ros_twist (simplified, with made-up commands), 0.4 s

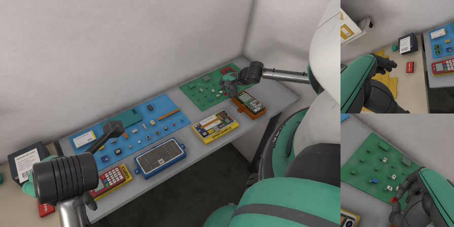R 362 -438 45, 1 0 -100, 87 -49 1, 0, tips 18 36 106, 18 56 108, 7 44 67, -10 42 59, -22 41 54. L 415 273 341, 0 0 -100, -100 0 0, 96, tips 15 12 123, 21 -106 124, 4 -106 125, -12 -107 122, -28 -104 102. Base. Camera 116 328 812, 39 -53 -75, -83 -56 -3

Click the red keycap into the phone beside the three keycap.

right_twist: {linear: {x: -0.205, y: -0.092, z: -0.006}, angular: {x: 0.01, y: 0.01, z: 0.03}}
right_gripper: {position: 0.000}
right_thumb: {thumb_x: 0.000, thumb_y: 0.003, thumb_z: -0.002}
right_index: {index_x: 0.000, index_y: -0.002, index_z: -0.002}
right_middle: {middle_x: 0.000, middle_y: 0.002, middle_z: -0.009}
right_ring: {ring_x: 0.000, ring_y: 0.002, ring_z: -0.004}
right_little: {little_x: -0.001, little_y: 0.003, little_z: -0.007}
left_twist: {linear: {x: 0.000, y: 0.000, z: 0.000}, angular: {x: 0.00, y: 0.00, z: 0.00}}
left_gripper: {position: 0.096}
left_thumb: {thumb_x: 0.000, thumb_y: 0.000, thumb_z: 0.000}
left_index: {index_x: 0.000, index_y: 0.000, index_z: 0.000}
left_middle: {middle_x: 0.000, middle_y: 0.000, middle_z: 0.000}
left_ring: {ring_x: 0.000, ring_y: 0.000, ring_z: 0.000}
left_little: {little_x: 0.000, little_y: 0.000, little_z: 0.000}
cmd_vel: {linear: {x: 0.000, y: 0.000}, angular: {z: 0.000}}
